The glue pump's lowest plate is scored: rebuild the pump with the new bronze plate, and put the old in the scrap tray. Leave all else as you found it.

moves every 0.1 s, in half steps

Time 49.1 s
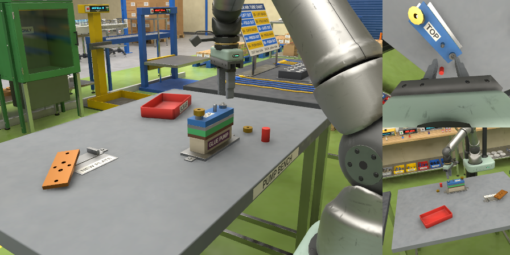C519 R521564492500600500473500596042e531478408

R443470435500600500500
R443480433500600500500
R443494433500598500500
R445508441498594501500
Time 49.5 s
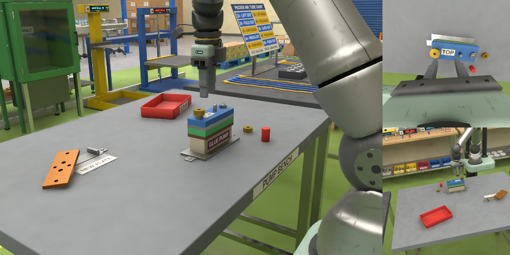C519 R508561477500600500547500588042e524473394

R462530458498580501500
R479548476500560500500
R490550491500534500500
R497538497
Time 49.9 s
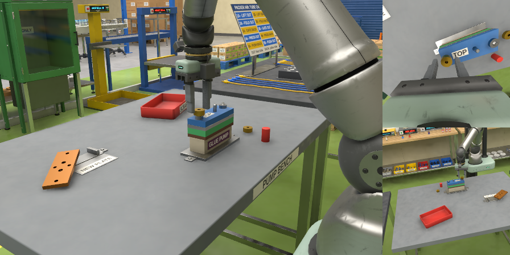C519 R504570472500600500576500565042e518474390

R502522499
hold
hold
hold
R501498502500500500460
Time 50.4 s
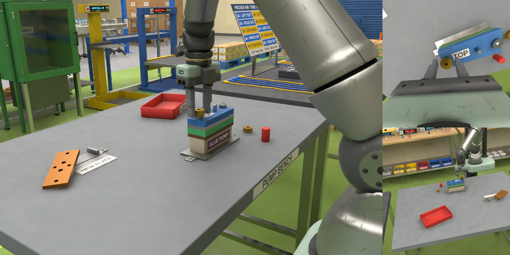C519 R504572472500600500576500565042e517475391

R500498500500500500460
R500500500500500500472
hold
R500500500500494500500
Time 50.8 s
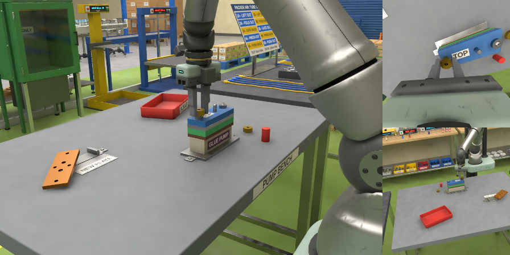C519 R504572472500600500576500565028e517475391

R498500501500484500500
R498500501500456500500
R498500501500420500500
R498500501500398500500
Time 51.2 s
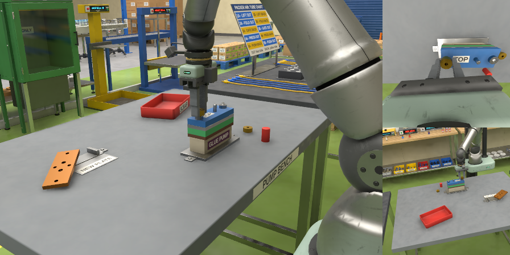C519 R504572472500600500540500592028e520474392

R499500503500392500500
R499500503500392500500
R499500503500392500500
R499500503500392500500
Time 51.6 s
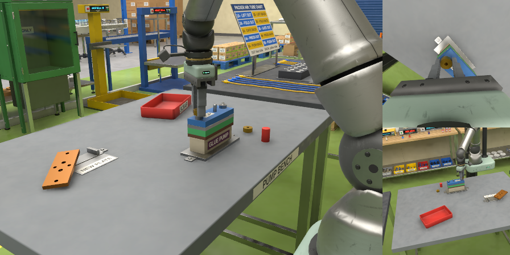C519 R504572472500600500460500591028e526472395

R499500503500392500500
R499500503500392500500
R499500503500390500500
R499500503500390500500
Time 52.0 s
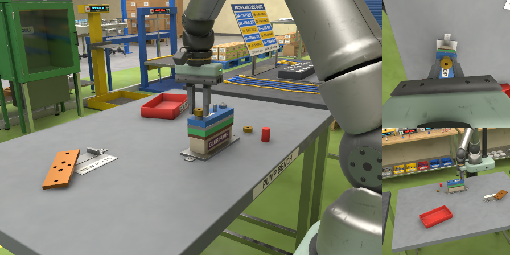C519 R504572472500600500405500531028e531471397

R499500503500392500500
R499500503500392500500
R499500503500392500500
R499500503500392500500
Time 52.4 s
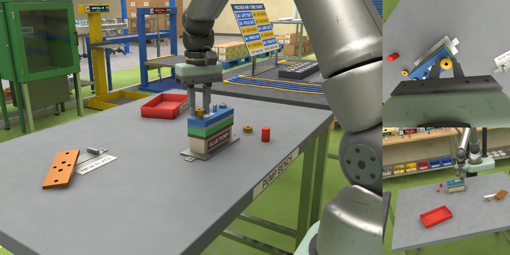C519 R504572472500600500413500451028e536470399

R499500503500392500500
R499500503500392500500
R499500503500392500500
R498500501500390500500
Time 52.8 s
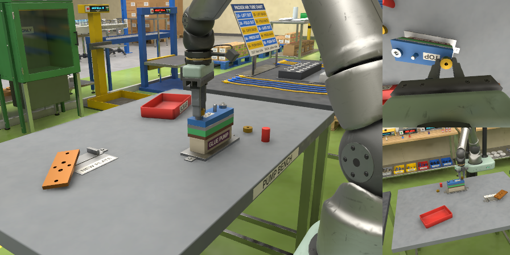C519 R504572472500600500477500403028e541470401

R498500501500390500500
R498500501500392500500e527504516
R498500501500392500500
R498500501500392500500
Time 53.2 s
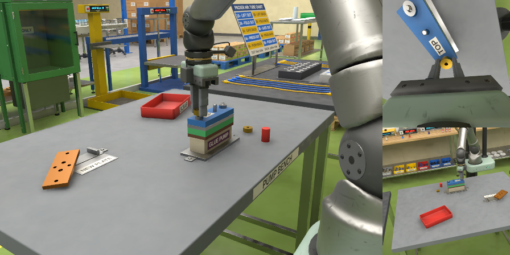C519 R504572472500600500557500418028e547471404

R498500501500392500500
R498500501500392500500
R498500501500392500500
R498500501500416500500
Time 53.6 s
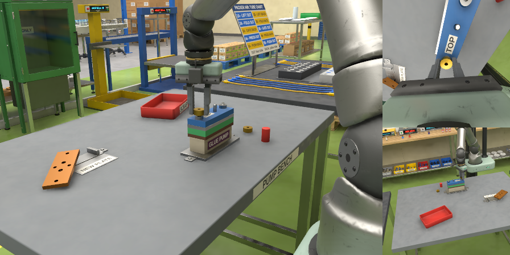C519 R504572472500600500599500485028e552472407

R498500501500462500500
hold
R498500501500500500500
hold
R498500501500506500510
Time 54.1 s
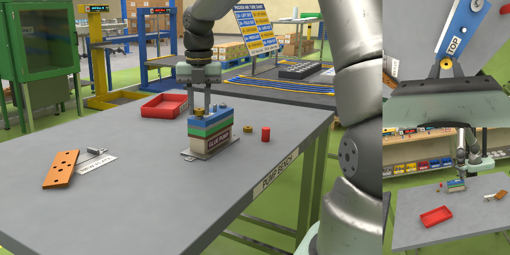C519 R504572472500600500600500494028e553472408

R498500501500518500509
R500500500499546498500
R502500499499582498500
R500500500500604500500
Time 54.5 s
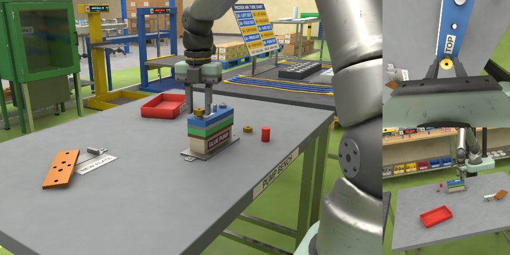C519 R504571473500600500591500459037e550472407

R500500500500610500500
R500500500500610500500
R500500500500610500500
R500500500500612500500
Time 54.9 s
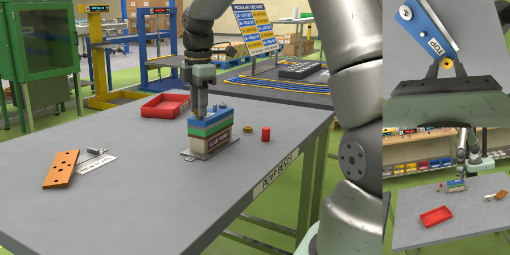C519 R504571473500600500530500404037e545471404

R500500500500612500500
R500500500500610500500
R500500500500610500500
R500500500500610500500
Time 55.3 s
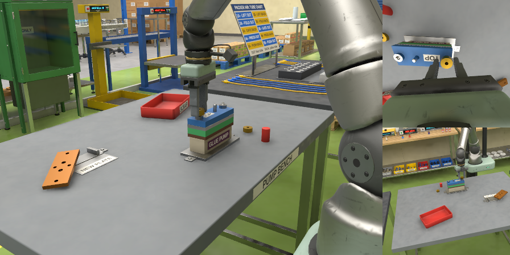C519 R504571473500600500447500415037e540470401

R500500500500610500500
R500500500499610498500
R500502500499610498500
R500502500500612500500
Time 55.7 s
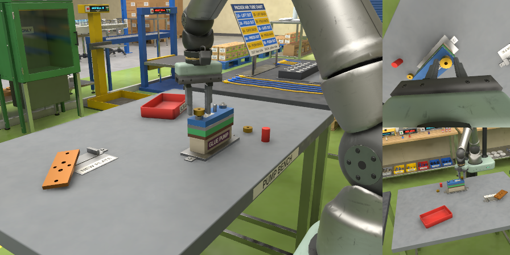C519 R504571473500600500401500484037e535471399

R500500500500612500500
R500498500500610500500
R500500500500610500500
R501500497500610500500
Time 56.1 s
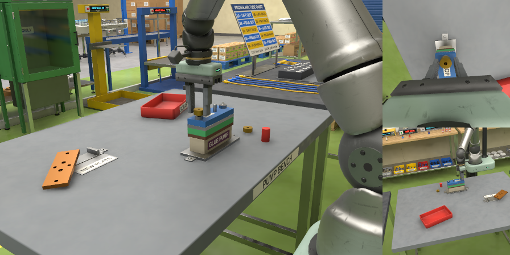C519 R504571473500600500423500564037e529472396

R499500498500610500500
R500500500500610500500
R501500502500610500500e480506492
R500500500502610499500
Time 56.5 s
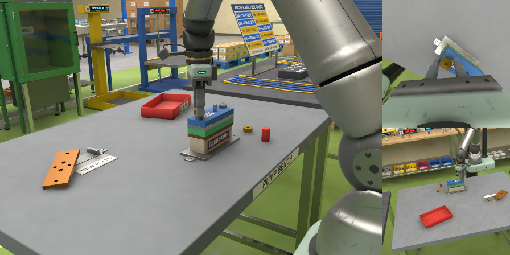C519 R504571472500600500498500600037e524473394

R500500500502612499500
R498500501500580500463
R501500502500522500500
R500500500500464500500
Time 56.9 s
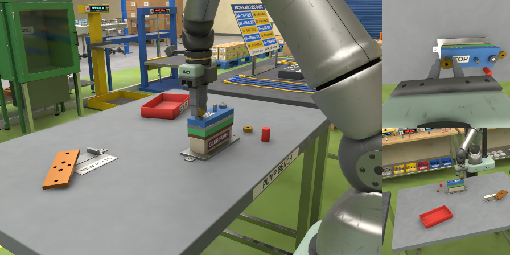C519 R504571472500600500550500587028e520474392

R502500499500418500500
R502500499500394500500
R501500502500388500500
R501500502500388500500
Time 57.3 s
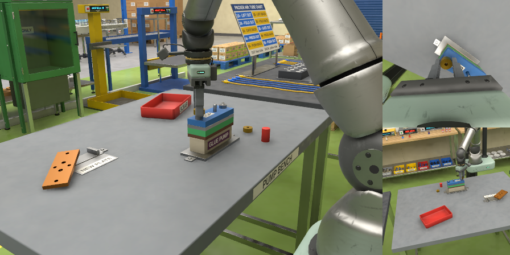C519 R504571472500600500479500598028e526472394

R501500502500388500500
R501500502500388500500
R501500504500386500500
R501500504500386500500
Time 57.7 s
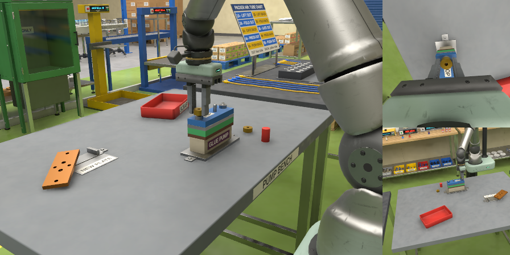C519 R504571472500600500412500548028e531471397

R499500504500388500500
R499500504500388500500
R499500504500388500500
R498500505500388500500
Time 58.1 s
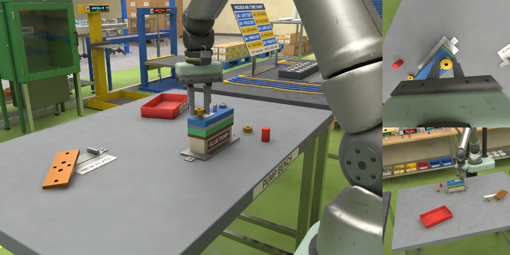C519 R504571472500600499407500464028e537471399

R498500505500386500500
R497500503501386502500
R497500503501388502500
R497500503501388502500
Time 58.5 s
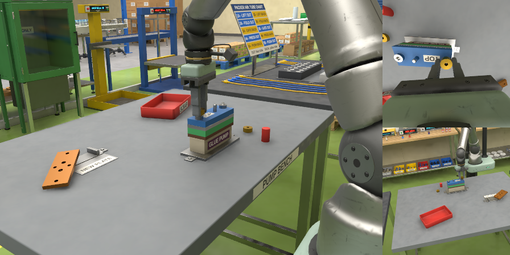C519 R504571472501600500467500406028e541470401

R497500503501386502500
R496500501501386502500
R496500501498388501500
R496500501498388501500
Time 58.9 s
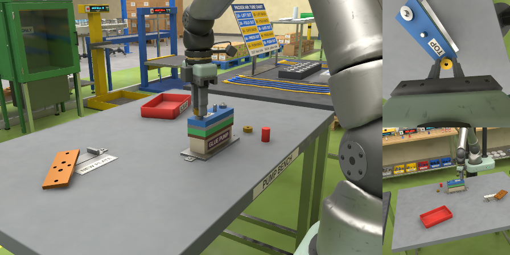C519 R504571472500600500551500414028e546471404

R496500499498388501500
R496500499498388501500
R497500499498386501500
R497500499500412500500
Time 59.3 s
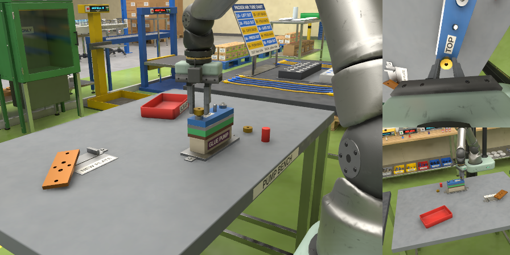C519 R504571473500600500599500483028e552472407

R497500499500460500500
hold
hold
R499500498500512500510
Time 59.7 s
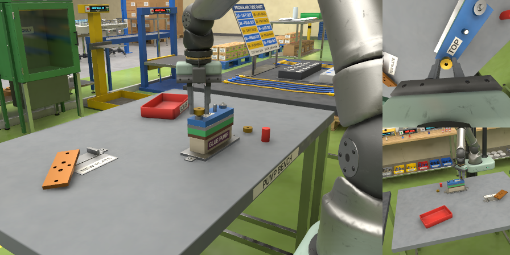C519 R504571473500600500600500501028e553472408

R499500498500530500509
R499500498500564500500
R500500500500596500500
R500500500500610500500
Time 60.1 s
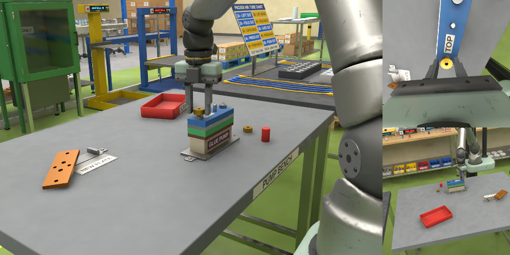C519 R504571472500600500590500456037e550471406

R500500500500612500500
R500500500500612500500
R500500500500612500500
R501500502500612500500
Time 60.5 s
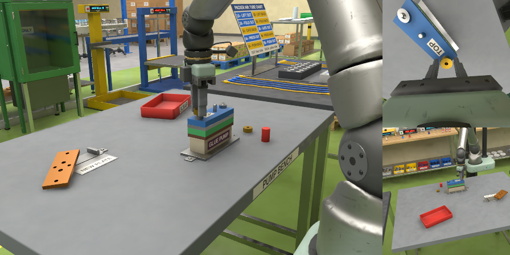C519 R504571472500600500524500403037e544471403

R500500500500612500500
R500500500500612500500
R500500500500612500500e485500493
R500500500500612500500
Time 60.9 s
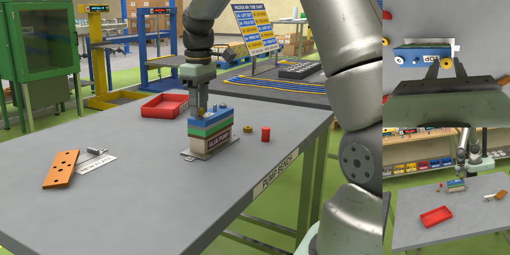C519 R504571472500600500442500419037e540470401

R500500500500612500500
R500500500500612500500
R500500500500612500500
R500500500500612500500
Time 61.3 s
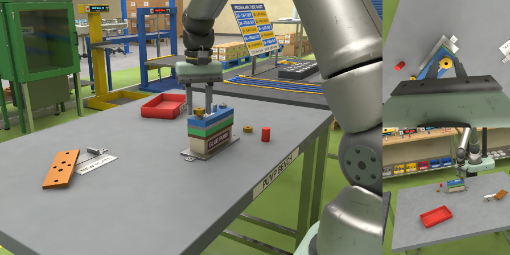C519 R504571473500600500400500492037e535471398

R500500500500612500500
R500500500500612500500
R500500500500612500500
R500500500500612500500
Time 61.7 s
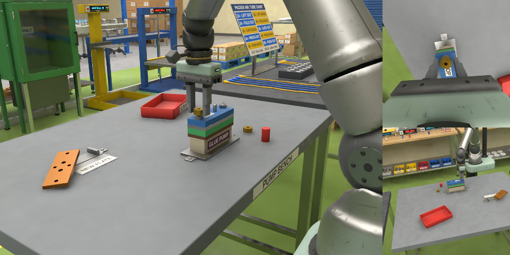C519 R504571472500600500429500570037e530471396

R500500500500612500500
R500500500500612500500
R500502500500612500500
R500500500500612500500
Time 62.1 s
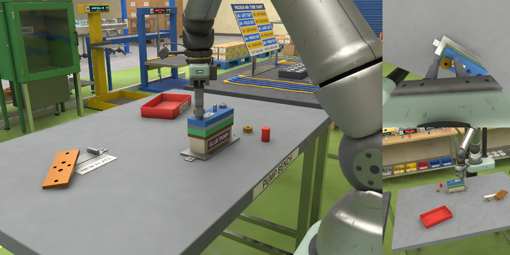C519 R504571473500600500508500600037e524473394

R500500500500602500463
hold
R500500500500494500500
R500500500500440500500
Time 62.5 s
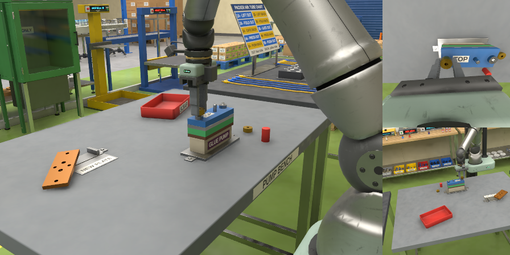C519 R504571472500600500546500589029e521474392

R500500500500404500500
R501500502500390500500
R501500502500388500500
R501500502500388500500
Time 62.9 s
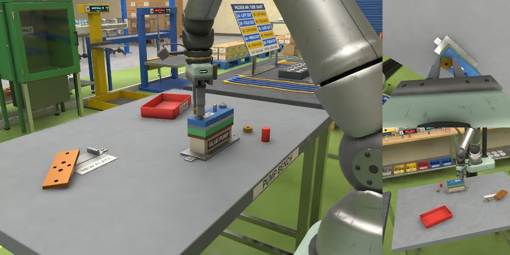C519 R504571472500600500469500595029e526472395

R501500502500388500500
R501500502500388500500
R499500503500386500500
R499500503500388500500
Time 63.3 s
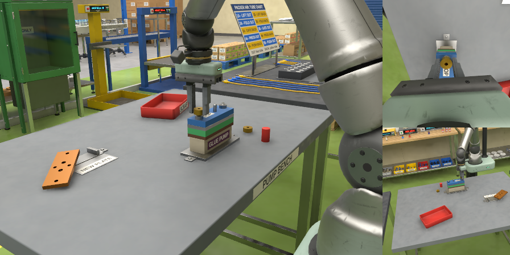C519 R504571472500600500407500538029e532471397

R499500503500388500500
R499500503500388500500
R499500503500388500500
R499500503500386500500
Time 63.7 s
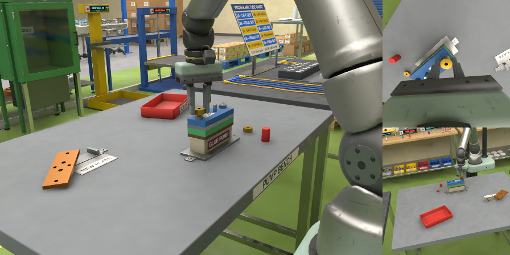C519 R504571472500600500411500454029e537470399

R499500503500386500500
R497500503500388500500
R497500503500388500500
R497500503500388500500
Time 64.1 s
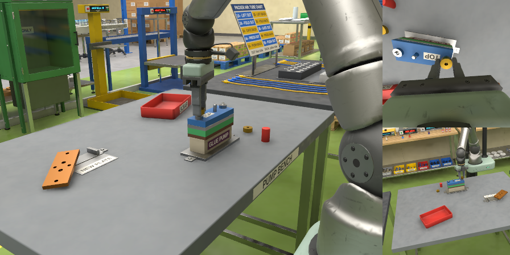C519 R504571472500600500478500403029e542470401

R496500501500388500500
R496500501500388500500
R498500501500386500500
R498500501500386500500
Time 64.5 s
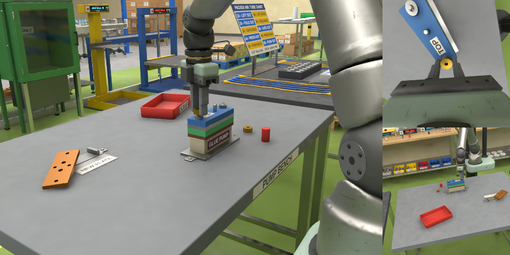C519 R504571472500600500560500420029e547471404

R498500501500388500500e528508520
R498500501500388500500
R498500501500396500500
R498500501500436500500
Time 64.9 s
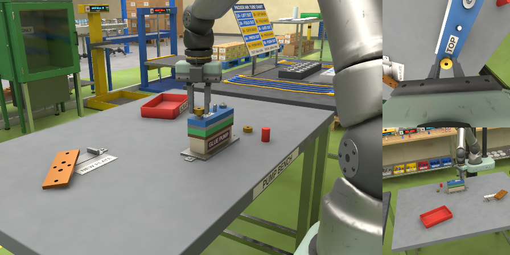C519 R504571472500600500600500491029e553472407

R498500501500478500500
hold
hold
R498500501500512500510
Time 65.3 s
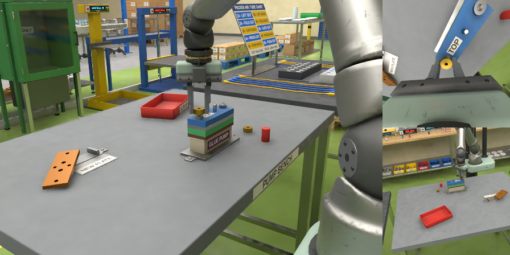C519 R504571472500600500600500501029e554472408

R498500501500530500508
R500502500499564498500
R502502499500596500500
R500500500500610500500
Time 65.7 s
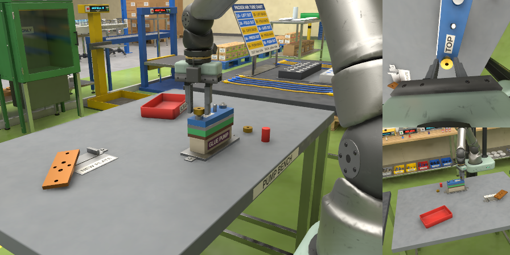C519 R504571473500600500590500456037e550472406

R500500500500612500500
R500500500500614500500
R501500497500612500500
R500500500500612500500
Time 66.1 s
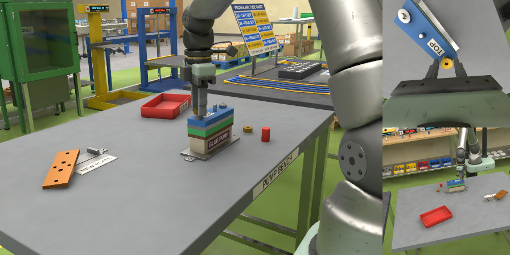C519 R504571472500600500524500403037e545471403

R500500500500612500500
R500500500500612500500
R500500500500612500500
R498500501500612500500
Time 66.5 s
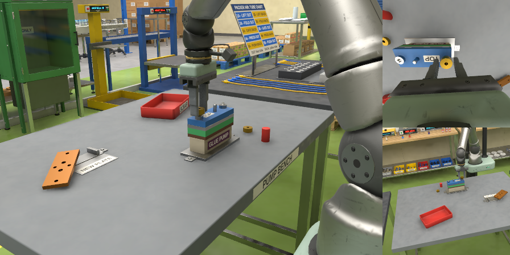C519 R504571472500600500442500419037e540470401

R500500500500612500500
R500500500500612500500
R500500500498612501500
R500500500498612501500
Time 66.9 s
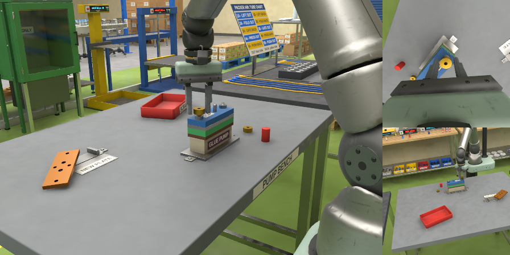C519 R504571472500600500400500492037e535471398

R500500500500612500500
R500500500500612500500
R500500500500612500500
R500500500500612500500
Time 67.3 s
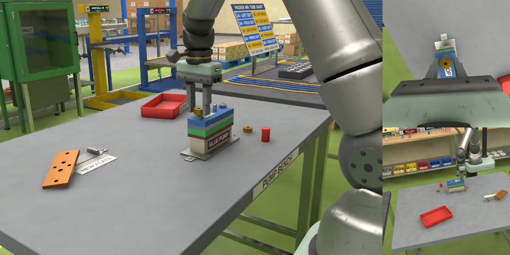C519 R504571473500600500429500571037e529471396

R500500500500612500500
R502500499499612498500
R500500500499612498500
R500500500500612500500
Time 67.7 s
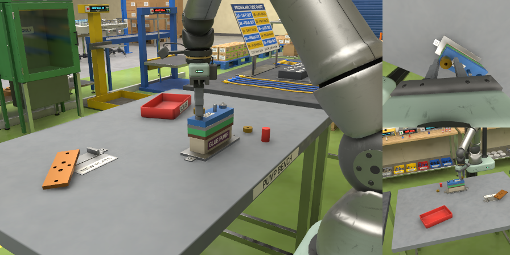C519 R504571473500600500508500600037e523473393

R500500500500602500463
hold
R499500503502494499500
R499500503502440499500
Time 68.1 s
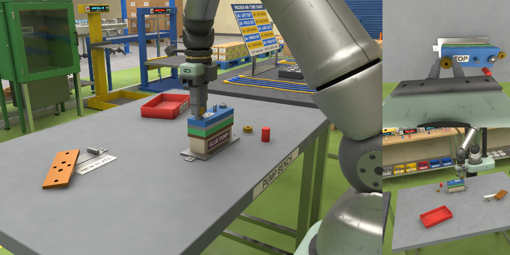C519 R504571472500600500547500589029e520474392

R499500503500402500500
R499500503501388502500
R499500503501386502500
R499500503500384500500
